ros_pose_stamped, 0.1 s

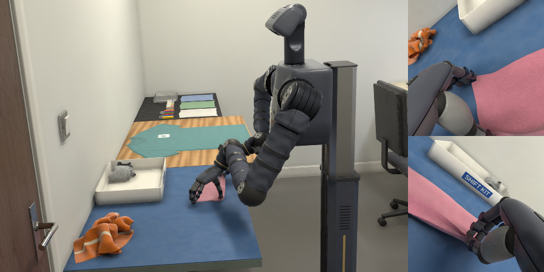R 312 -286 30, 41 1 -91, 91 1 41, 0, tips 16 38 123, 22 52 125, 4 53 125, -13 47 122, -28 50 109. L 383 -66 14, 1 0 -100, -98 -19 -1, 96, tips 15 10 123, 21 -103 125, 4 -103 125, -12 -103 121, -28 -98 105. Base. Camera 372 1731 748, 0 -97 -26, -100 1 -6
right_pose: {position: {x: 0.3117, y: -0.2859, z: 0.0297}, orientation: {x: 0.686, y: 0.697, z: 0.149, w: 0.146}}
right_gripper: {position: 0.0000}
right_thumb: {thumb_x: 0.0159, thumb_y: 0.0377, thumb_z: 0.1231}
right_index: {index_x: 0.0217, index_y: 0.0523, index_z: 0.1251}
right_middle: {middle_x: 0.0039, middle_y: 0.0530, middle_z: 0.1246}
right_ring: {ring_x: -0.0127, ring_y: 0.0473, ring_z: 0.1217}
right_little: {little_x: -0.0277, little_y: 0.0497, little_z: 0.1093}
left_pose: {position: {x: 0.3827, y: -0.0656, z: 0.0137}, orientation: {x: -0.771, y: 0.637, z: -0.006, w: 0.004}}
left_gripper: {position: 0.0960}
left_thumb: {thumb_x: 0.0153, thumb_y: 0.0100, thumb_z: 0.1231}
left_index: {index_x: 0.0214, index_y: -0.1030, index_z: 0.1252}
left_middle: {middle_x: 0.0038, middle_y: -0.1033, middle_z: 0.1253}
left_ring: {ring_x: -0.0125, ring_y: -0.1030, ring_z: 0.1215}
left_little: {little_x: -0.0277, little_y: -0.0984, little_z: 0.1054}
base: {forward: 0.0000, left: 0.0000, turn_left: 0.000}

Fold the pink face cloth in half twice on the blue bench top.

right_pose: {position: {x: 0.3123, y: -0.2860, z: 0.0294}, orientation: {x: 0.686, y: 0.697, z: 0.149, w: 0.145}}
right_thumb: {thumb_x: 0.0165, thumb_y: 0.0508, thumb_z: 0.1181}
right_index: {index_x: 0.0206, index_y: 0.0438, index_z: 0.1217}
right_middle: {middle_x: 0.0042, middle_y: 0.0491, middle_z: 0.1227}
right_little: {little_x: -0.0276, little_y: 0.0502, little_z: 0.1094}
left_pose: {position: {x: 0.3835, y: -0.0652, z: 0.0135}, orientation: {x: -0.771, y: 0.637, z: -0.006, w: 0.006}}
left_gripper: {position: 0.0932}
left_thumb: {thumb_x: 0.0162, thumb_y: 0.0055, thumb_z: 0.1242}
left_index: {index_x: 0.0213, index_y: -0.1030, index_z: 0.1254}
left_middle: {middle_x: 0.0041, middle_y: -0.1032, middle_z: 0.1255}
left_ring: {ring_x: -0.0124, ring_y: -0.1032, ring_z: 0.1214}
left_little: {little_x: -0.0284, little_y: -0.1015, little_z: 0.1032}
